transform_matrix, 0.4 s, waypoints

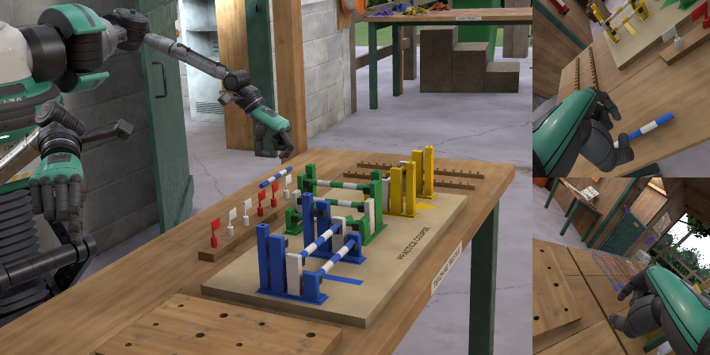R 570 -157 972, 35 -24 -91, 74 -52 42, 12, tips 15 28 124, 15 66 125, 6 43 74, -10 40 66, -21 39 60. L 263 601 853, 0 -1 -100, -96 -29 0, 12, tips 17 -28 106, 18 -66 108, 7 -43 74, -10 -40 66, -21 -39 59. Base. Camera 1454 -656 1345, -67 68 -30, 73 68 -6
right matrix: 0.573 0.741 0.349 0.570 0.819 -0.520 -0.241 -0.157 0.003 0.424 -0.906 0.972; gripper: 0.012; thumb: 0.015 0.028 0.124; index: 0.015 0.066 0.125; middle: 0.006 0.043 0.074; ring: -0.010 0.040 0.066; little: -0.021 0.039 0.060
left matrix: 0.290 -0.957 0.004 0.263 -0.957 -0.290 -0.014 0.601 0.014 0.000 -1.000 0.853; gripper: 0.012; thumb: 0.017 -0.028 0.106; index: 0.018 -0.066 0.108; middle: 0.007 -0.043 0.074; ring: -0.010 -0.040 0.066; little: -0.021 -0.039 0.059
base: 0.000 0.000 0.000

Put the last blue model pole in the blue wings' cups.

right matrix: 0.573 0.742 0.348 0.570 0.819 -0.520 -0.241 -0.157 0.003 0.424 -0.906 0.972; ring: -0.010 0.040 0.065
left matrix: 0.282 -0.960 0.003 0.260 -0.959 -0.282 -0.011 0.606 0.011 0.000 -1.000 0.805; thumb: 0.017 -0.029 0.106; index: 0.018 -0.065 0.107; ring: -0.010 -0.040 0.065
